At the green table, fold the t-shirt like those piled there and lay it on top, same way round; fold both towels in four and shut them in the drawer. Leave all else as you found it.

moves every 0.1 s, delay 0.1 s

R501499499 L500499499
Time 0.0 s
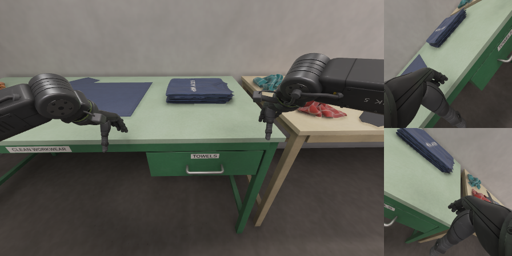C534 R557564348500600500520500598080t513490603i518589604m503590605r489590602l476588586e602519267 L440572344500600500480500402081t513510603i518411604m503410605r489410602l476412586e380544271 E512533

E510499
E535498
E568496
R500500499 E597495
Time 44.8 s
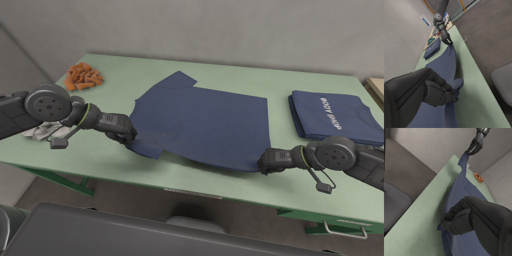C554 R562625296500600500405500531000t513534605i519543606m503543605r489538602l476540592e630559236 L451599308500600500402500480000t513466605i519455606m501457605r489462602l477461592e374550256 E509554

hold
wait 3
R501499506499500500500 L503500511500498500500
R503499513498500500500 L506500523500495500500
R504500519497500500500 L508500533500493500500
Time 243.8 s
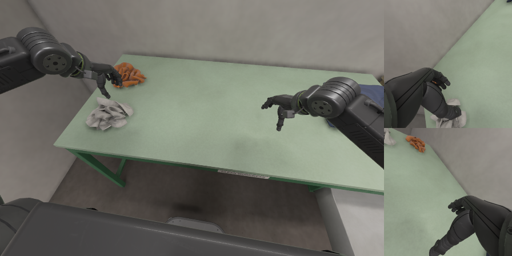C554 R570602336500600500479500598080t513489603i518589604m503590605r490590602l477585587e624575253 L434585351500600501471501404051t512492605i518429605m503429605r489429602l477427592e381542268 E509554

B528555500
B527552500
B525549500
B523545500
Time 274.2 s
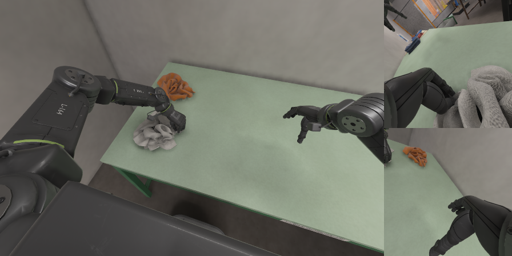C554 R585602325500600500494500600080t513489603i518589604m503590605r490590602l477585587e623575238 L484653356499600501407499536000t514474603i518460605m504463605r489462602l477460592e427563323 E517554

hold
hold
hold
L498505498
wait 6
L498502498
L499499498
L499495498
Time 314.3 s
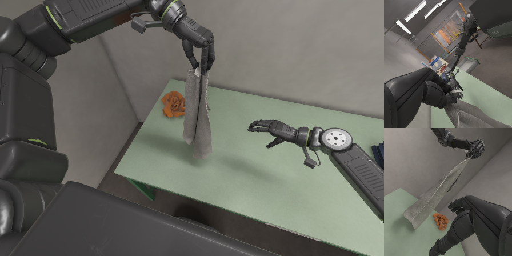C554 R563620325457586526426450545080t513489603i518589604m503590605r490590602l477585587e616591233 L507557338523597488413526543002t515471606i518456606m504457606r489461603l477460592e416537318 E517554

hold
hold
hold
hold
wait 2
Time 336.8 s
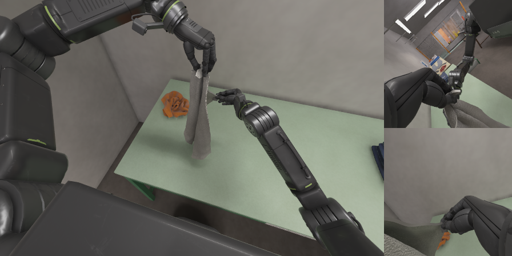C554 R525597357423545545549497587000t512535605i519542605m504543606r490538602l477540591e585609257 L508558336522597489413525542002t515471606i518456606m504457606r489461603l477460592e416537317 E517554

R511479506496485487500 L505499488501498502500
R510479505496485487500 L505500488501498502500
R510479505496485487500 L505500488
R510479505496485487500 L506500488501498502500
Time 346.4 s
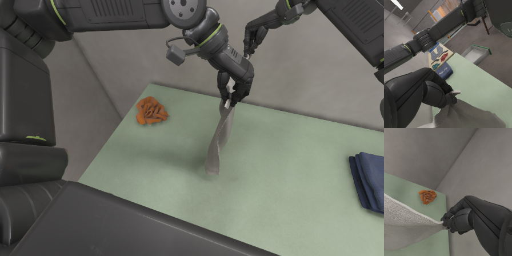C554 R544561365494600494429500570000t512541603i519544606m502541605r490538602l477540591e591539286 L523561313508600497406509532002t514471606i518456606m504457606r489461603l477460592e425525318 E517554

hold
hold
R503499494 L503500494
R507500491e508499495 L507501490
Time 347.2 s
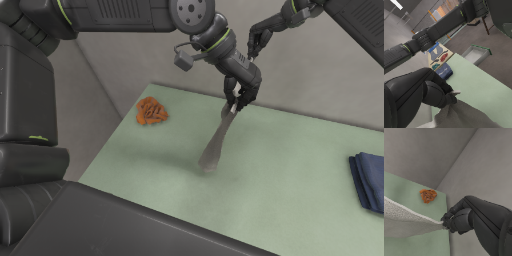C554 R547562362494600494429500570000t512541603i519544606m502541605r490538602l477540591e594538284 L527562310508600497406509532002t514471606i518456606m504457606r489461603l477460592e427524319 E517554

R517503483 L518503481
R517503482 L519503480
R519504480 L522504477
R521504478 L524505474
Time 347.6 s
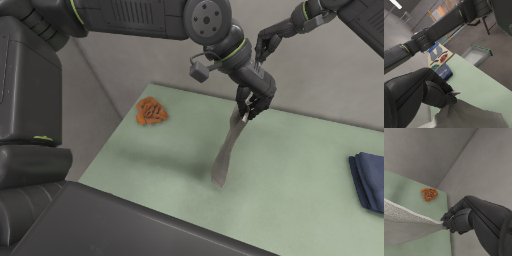C554 R552563357494600494429500570000t512541603i519544606m502541605r490538602l477540591e600539280 L533563305508600497405509532002t514471606i518456606m504457606r489461603l477460592e433521320 E517554

R525505475 L528506471e532486499
R527506472 L530506469
R528506471e524504474 L531506468
R528506471 L530506468
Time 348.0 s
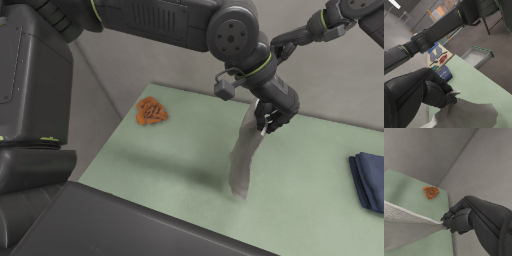C554 R560565350494600494429500570000t512541603i519544606m502541605r490538602l477540591e608541273 L541565296508600497406508532002t514471606i518456606m504457606r489461603l477460592e442517320 E517554

R525506474 L527506470
R521505477 L523506474
R515504481500498498500 L518505479
R511503485500496496500e507499490 L513504483500499499500
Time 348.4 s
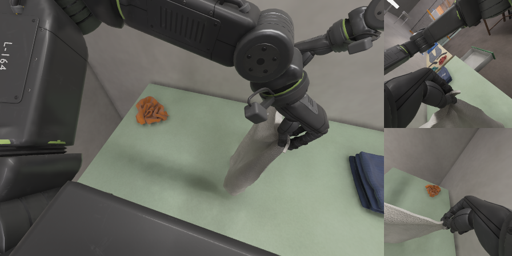C554 R568566343494600494429500570000t512541603i519544606m502541605r490538602l477540591e614542265 L550566288508600497406508532002t514471606i518456606m504457606r489461603l477460592e453513318 E517554

R508503487500494495500e505493491 L510503486
R506503488500494495500e503490494 L508502487500498500500
R506502489500494495500e502493496 L507502488
R505502491500494494500e501491496 L507502490
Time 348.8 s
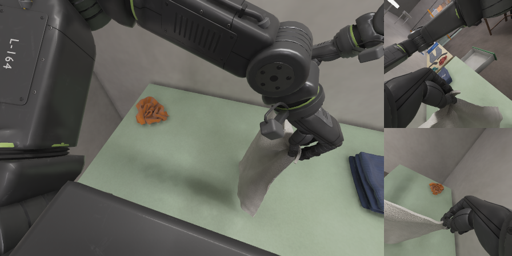C554 R571568339499600494425503566000t512541603i519544606m502541605r490538602l477540591e617541261 L554568283508600497405509530002t514471606i518456606m504457606r489461603l477460592e459510316 E517554

R503502492500493494500e499492500 L505502492501499500500
R501501495500494494500e498492501 L503502494
R500500497500495496500e498494502 L500501496500499499500
hold
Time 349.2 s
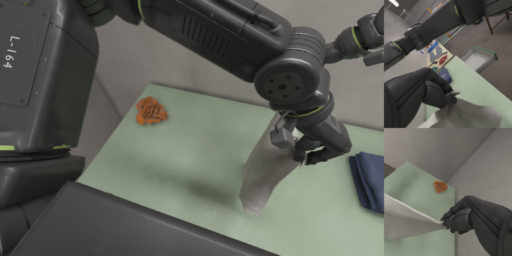C554 R573569337505600494421508561000t512542603i519544606m502541605r490538602l477540591e617539260 L556569281508600498405508529002t514471606i518456606m504457606r489461603l477460592e463508315 E517554

hold
hold
L499499499
hold
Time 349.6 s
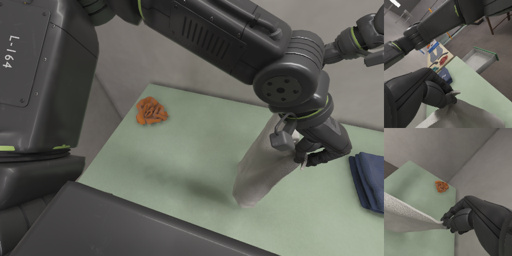C554 R573569337507600495420509560000t512542603i519544606m502541605r490538602l477540591e617538260 L556569281509600497405509529002t514471606i518456606m504457606r489461603l477460592e463508314 E517554

hold
hold
R496499499 L497499499
R495499499 L496499499
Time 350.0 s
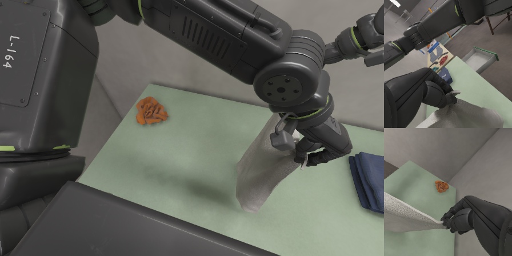C554 R573569337507600495420509560000t512542603i519544606m502541605r490538602l477540591e617538260 L556569281509600497405509529002t514471606i518456606m504457606r489461603l477460592e463508314 E517554

hold
hold
L498500499
hold
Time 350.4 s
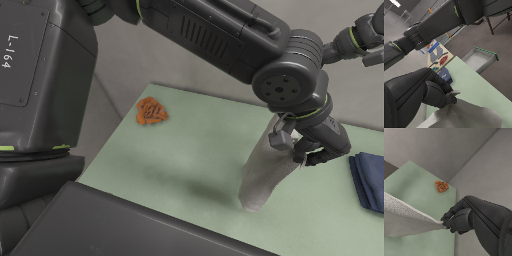C554 R572569337507600495420509560000t513542603i519544606m502541605r490538602l477540591e617538260 L556569281509600497405509529002t514471606i518456606m504457606r489461603l477460592e463508314 E517554

hold
hold
E491502
E468506
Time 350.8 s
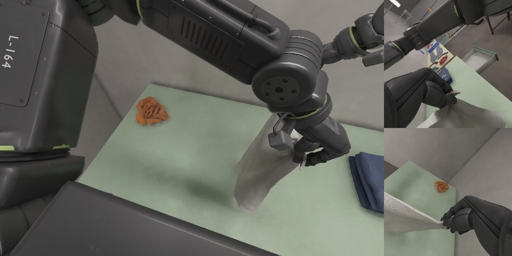C554 R572569337507600495420509560000t512542603i519544606m502541605r490538602l477540591e617538260 L556569281509600497405509529002t514471606i518456606m504457606r489461603l477460592e462508314 E517554

E444510
E432511
E444509
hold
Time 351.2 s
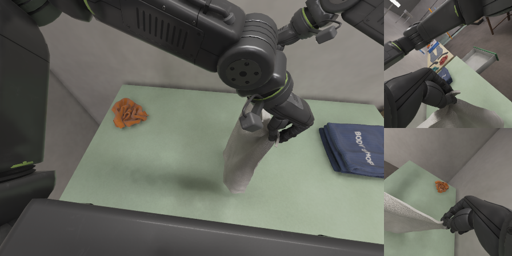C557 R548568350508600496409509541000t512542603i519544606m502541605r490538602l477540591e608537285 L544568292509600499401509508002t514471606i518456606m504457606r489461603l477460592e445507305 E505557

hold
hold
hold
hold
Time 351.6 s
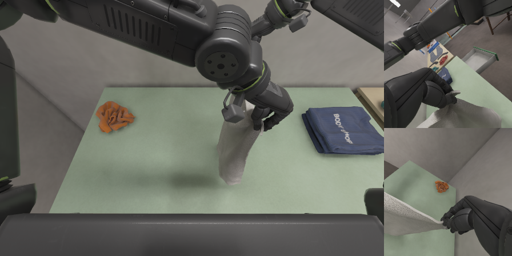C557 R538568354508600497406509534000t512542603i519544606m502541605r490538602l477540591e604537294 L539568296509600500400509500002t514471606i518456606m504457606r489461603l477460592e440507300 E500557

hold
hold
hold
hold
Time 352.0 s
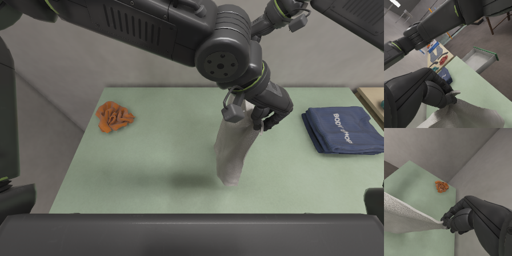C557 R538568354508600497406509533000t512542603i519544606m502541605r490538602l477540591e604537294 L539568296509600500400509500002t514471606i518456606m504457606r489461603l477460592e440507300 E500557

hold
hold
hold
R495507499 L495507498
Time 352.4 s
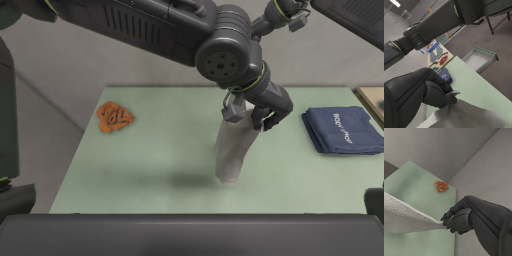C557 R538568354508600497406509533000t512542603i519544606m502541605r490538602l477540591e604537294 L539568296509600500400509500002t514471606i518456606m504457606r489461603l477460592e440507300 E500557

R491515499 L491515497
R487522500 L487522497e496501499
R484524500 L484524497
R482526500 L482525498500500501500
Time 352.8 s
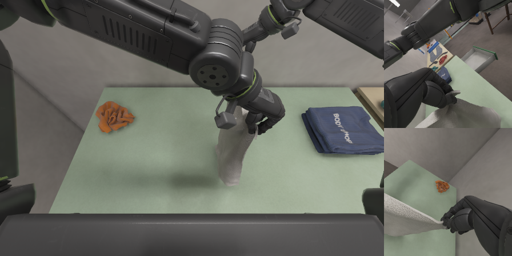C557 R536573354508600497406509533000t512542603i519544606m502541605r490538602l477540591e603538294 L537573296509600500400509500002t514471606i518456606m504457606r489461603l477460592e439507300 E500557

R481526499 L480526498
R478527499 L478527498500500500500
R476527499500501500500 L476528497
R474528499e487509511 L474528497500500499500
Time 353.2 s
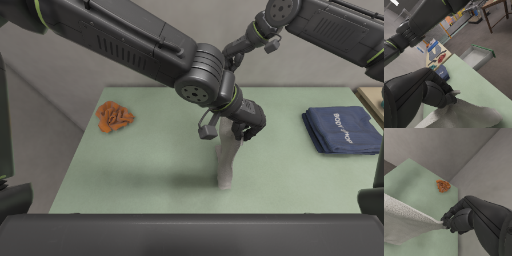C557 R530581354508600497406509533000t512542603i519544606m502541605r490538602l477540591e601542297 L531581296509600500400509500002t514471606i518456606m504457606r489461603l477460592e437507300 E500557

R471528499e485508512 L471529497500500499500
R469529499501501500500e482508513 L468529497500500498500e476517505
R466529499 L466530497e469526506
R465530499501502500500 L465530497500500498500e465532505
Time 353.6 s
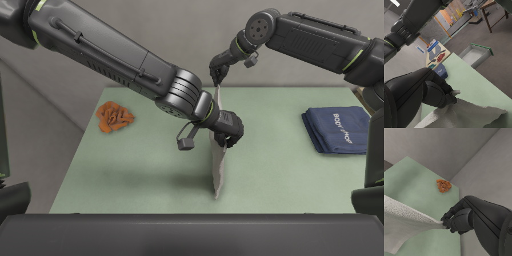C557 R522591354508600497407509535000t512542603i519544606m502541605r490538602l477540591e597545300 L522590296511599500401511499002t514471606i518456606m504457606r489461603l477460592e431510301 E500557

R464529499 L464531497e463535503
R464530498500502500500 L464531497500500498500e462534500
R464530498 L464531497e463532497
R464531498500502500500 L464532497500500498500e464530493
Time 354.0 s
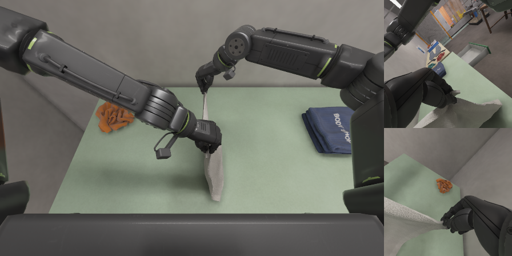C557 R511600354508600497407509536000t513542603i519545606m502541605r490538602l477540591e590548304 L511600295513599500401513499002t514471606i518456606m504457606r489461603l477460592e420521302 E500557

R463532499 L463533497e464529490
R462533498501502500500 L462533498500500498500e466525487
R462533499501502501500 L461533498501500498500e468521485
R461533498501503501500 L461534498501500498500
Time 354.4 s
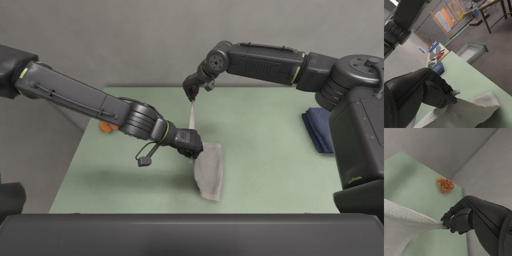C557 R499610354509600496408509538000t513542603i519545606m502541605r490538602l477540591e581552308 L500610295516599500401516499002t514471606i518456606m504457606r489460603l477460592e408531299 E500557

R461534498 L461534497500500498500
R461534498500503500500 L461534497500500498500
R462532498500503500500 L462533498500500498500
R469526499 L468528498e483512486
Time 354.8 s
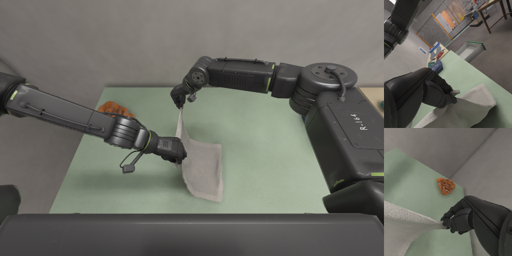C557 R487621354508600496409509541000t513542603i519545606m502541605r490538602l477540591e570558311 L488621295519598500402519499002t514471606i518456606m504457606r489460603l477460592e399537294 E500557

R476520498 L475522499e483514486
R482515498501501501500 L482516499e481520482
R485513498501501501500 L486513498500500499500e478527478
R484514499501502500500 L485514498
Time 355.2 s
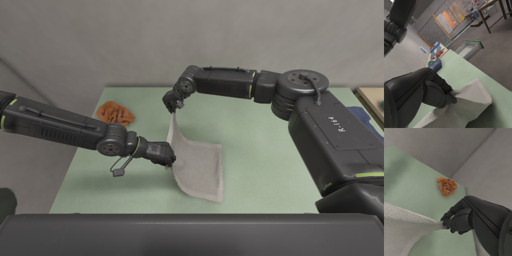C557 R479628354508600496410509542000t513542603i519545606m502541605r490538602l477540591e561563312 L479628295519598500402519499002t514471606i518456606m504457606r489460603l477460592e393542288 E500557

R478519499 L479518497500500498500e470542460
R473523499500502500500 L473522498e472545455
R470525499500503500500 L469525498501500498500
R469526498 L467526498501500498500
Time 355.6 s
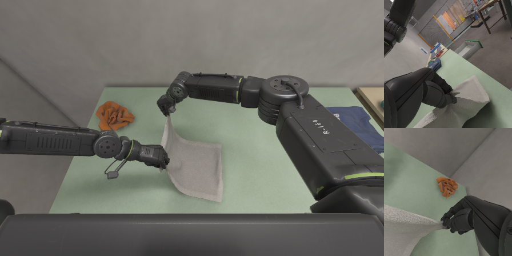C557 R472634354508600496411509544000t513542603i519545606m502541605r490538602l477540591e553566312 L473634295521598500402521499002t514471606i518456606m504457606r489460603l477460592e384553278 E500557

R470525498501503500500 L468526498
R471525499501503501500e460524486 L470525498500500498500
R472524499501503501500e458526483 L471525499
R472524499e455525479 L472524499500500498500
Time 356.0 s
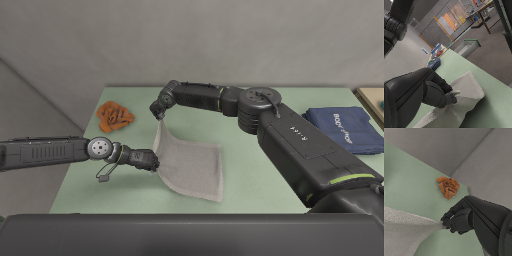C557 R462642354508600496412509546000t513542603i519545606m502541605r490538602l477540591e541572309 L463642295524597500403524499002t514471606i518456606m504457606r489460603l477460592e380562267 E500557

R473523498501503500500 L472523499
R477520498 L476520498501500499500
R485513498 L484513498
hold
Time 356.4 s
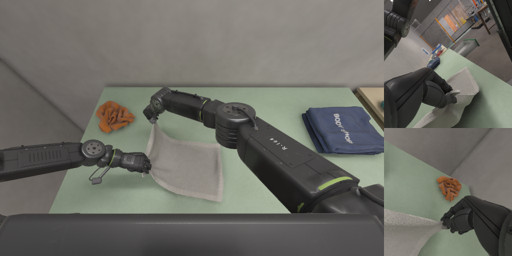C557 R454649354508600496413509549000t513542603i519545606m502541605r490538602l477540591e528579302 L455649295525597500403525499002t514471606i518456606m504457606r489460603l477460592e378565261 E500557

hold
L501500499500500500500
hold
hold
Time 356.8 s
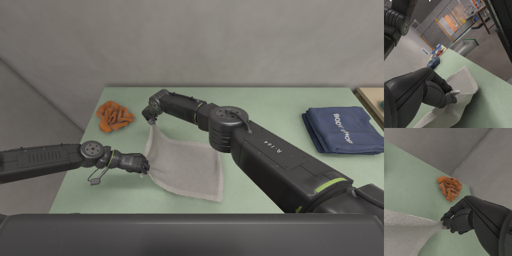C557 R453651355508600496413509549000t513542603i519545606m502541605r490538602l477540591e523579300 L453650295525597500403525499002t514471606i518456606m504457606r489460603l477460592e378566260 E500557

hold
hold
hold
R504498498 L503499499
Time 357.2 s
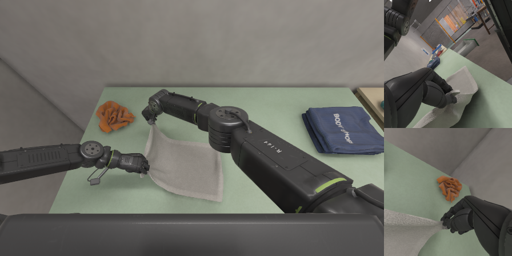C557 R453651354508600496413509549000t513542603i519545606m502541605r490538602l477540591e523579300 L453650295526597500403526499002t514471606i518456606m504457606r489460603l477460592e378566260 E500557

R505497498 L504499499
hold
hold
hold
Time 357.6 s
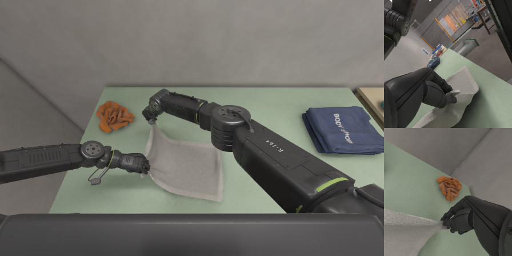C557 R453650354508600496413509549000t513542603i519545606m502541605r490538602l477540591e525579301 L454650295526597500403526499002t514471606i518456606m504457606r489460603l477460592e378566260 E500557

hold
hold
B500505500
R502499498 B500516500
B500529499
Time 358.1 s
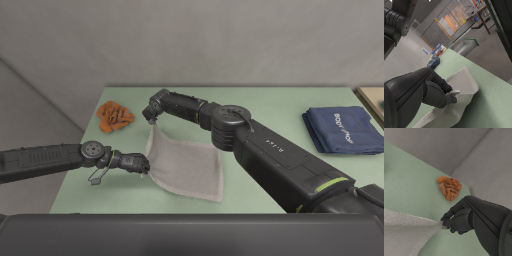C557 R453650354507600496413508549000t513542603i519545606m502541605r490538602l477540591e524579301 L453650295525597500403525499002t514471606i518456606m504457606r489460603l477460592e378566260 E500557

B500539499
R495500498 B500542499
B500538499
B500527499
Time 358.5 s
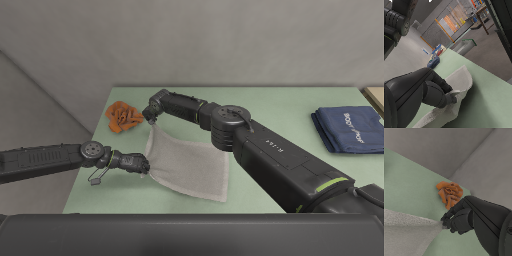C557 R453650354508600496413509549000t513542603i519545606m502541605r490538602l477540591e528579301 L454651295526597500403526499002t514471606i518456606m504457606r489460603l477460592e381566260 E500557

B500513500
hold
hold
hold
